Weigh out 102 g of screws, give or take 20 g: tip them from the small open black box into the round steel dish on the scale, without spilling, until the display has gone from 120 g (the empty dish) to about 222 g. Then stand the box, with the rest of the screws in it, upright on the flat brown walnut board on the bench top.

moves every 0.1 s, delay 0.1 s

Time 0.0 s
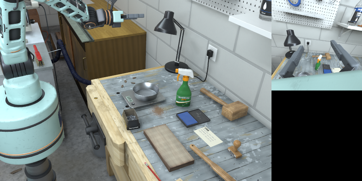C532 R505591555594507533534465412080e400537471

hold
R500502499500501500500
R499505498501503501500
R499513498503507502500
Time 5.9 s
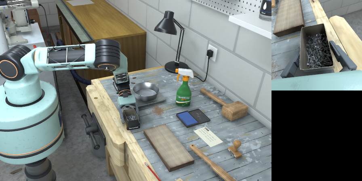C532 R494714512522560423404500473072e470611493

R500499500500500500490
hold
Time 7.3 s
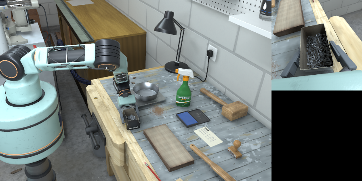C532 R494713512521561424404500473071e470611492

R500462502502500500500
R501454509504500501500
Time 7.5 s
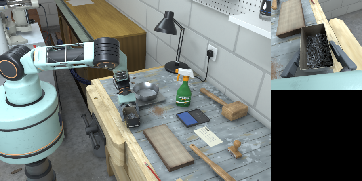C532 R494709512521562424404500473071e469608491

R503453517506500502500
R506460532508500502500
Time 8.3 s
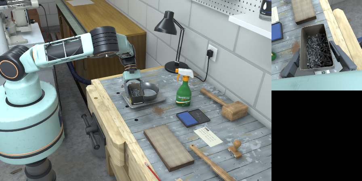C532 R500692541517578440404499472072e467598497

R515493574514500503500e505514538
R514493575513500503500e503513541
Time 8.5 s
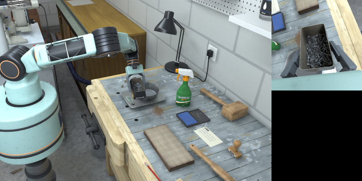C532 R503691553515583446404500473072e469601502

R514492575513499503500e499504547
R513492570512499503500e497503545
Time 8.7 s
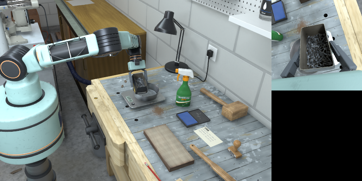C532 R506690565513587453404500473072e469603508

R512493561511499503500e497505540
R510494547509500502500e497506529
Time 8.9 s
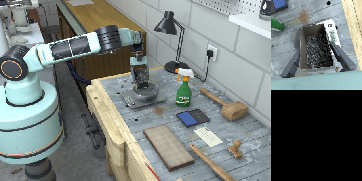C532 R508689577512590459404500472072e469604516

R507495532506500501500
R503496518
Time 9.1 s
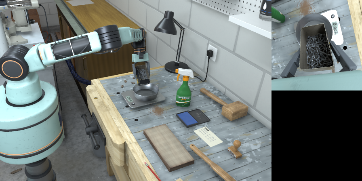C532 R510689584510593464404500472072e469605522

R501497507
R500498502501500500500
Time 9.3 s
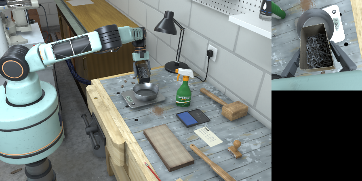C532 R510688587510593465404500472072e469606525

hold
hold
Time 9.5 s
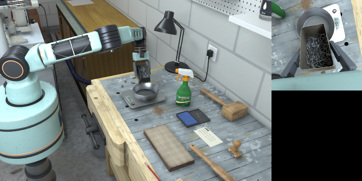C532 R511688587510593466404500472072e469606525

hold
hold
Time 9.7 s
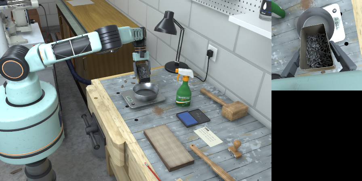C532 R511688588510593466404500472072e469606525

hold
R499497499
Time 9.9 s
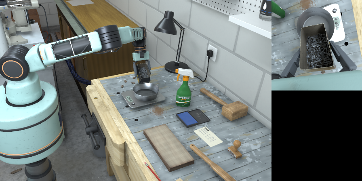C532 R511688588510593466404500472071e469606525

hold
hold
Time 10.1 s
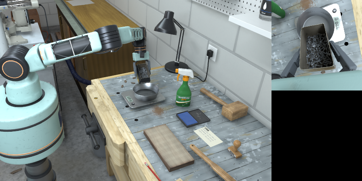C532 R511688587510593466404500472071e469606525

hold
hold
R499498499502500500500
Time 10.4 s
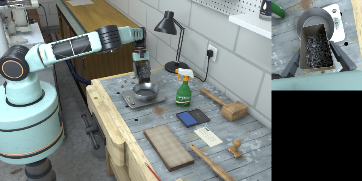C532 R511688587510593466404500472071e469606525

R500498498504500501500
R500498497508500503500
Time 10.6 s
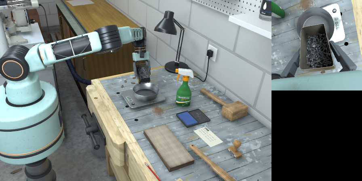C532 R511689587510594467404500472071e469606524

R500498496513500504500
R499499495517500505500e503497461
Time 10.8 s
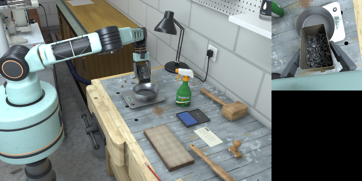C532 R511689587508595471404500472071e469606522

R500501494520499506500e502494458
R501501495522499507500e500491459
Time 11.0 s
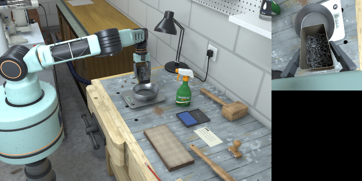C532 R511689586506598481404500472071e470606516

R501501495522499507500e499494459
R501502495522500507500e498496460
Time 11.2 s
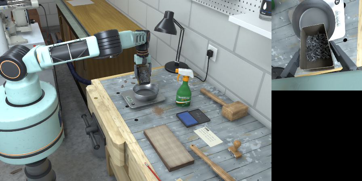C532 R511690585502600494404500471072e470605509

R501503495522500507500e497500459
R501503494523501507500e497503460
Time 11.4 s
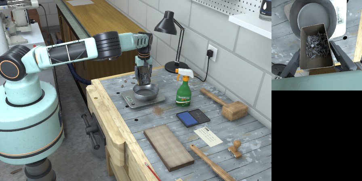C532 R511691584498600506404500471072e470605502

R501503493523500507500e497508460
R501503493523500507500e497512462
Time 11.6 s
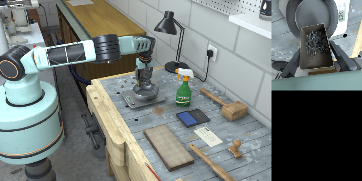C532 R511692584494598519404500471071e469605496

R501502493523500507500e497517463
R501501494523500507500e496520464
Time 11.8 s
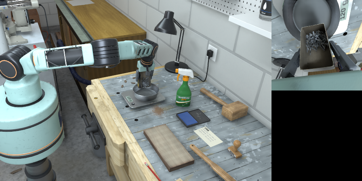C532 R511693583490594531404500471071e469607489

R502499493523500507500e496524466
R502498493523500507500e495525468
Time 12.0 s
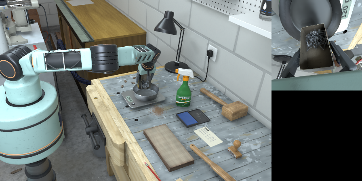C532 R512693582487589543404500471071e468610483

R502496493523500507500e495527471
R501495494521501507500e494521475
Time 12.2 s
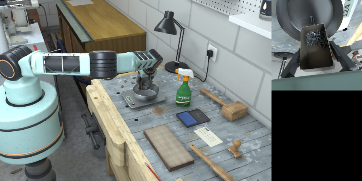C532 R512693581483582554404500471071e467614478

R501494495518500506500e495515482
R501494496514501504500e497506489
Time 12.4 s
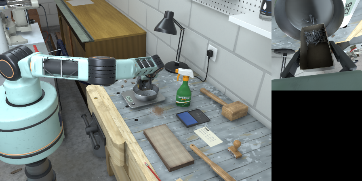C532 R512693580480574564404500471071e466618473

R502495493510500503500e497501492
R504496479e494501485
